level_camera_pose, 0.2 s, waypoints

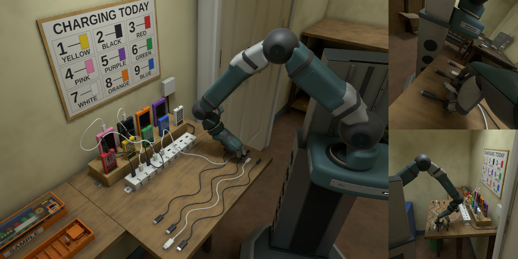R 162 748 859, 19 96 20, 72 0 -69, 12, tips 17 28 107, 18 66 108, 7 43 74. Base. Camera 749, 0 59 81, 100 0 0
R541687465519596520572500431012t500500500i500500500m500500500 B500500500

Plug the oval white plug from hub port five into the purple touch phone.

R541689465519596520572500431012
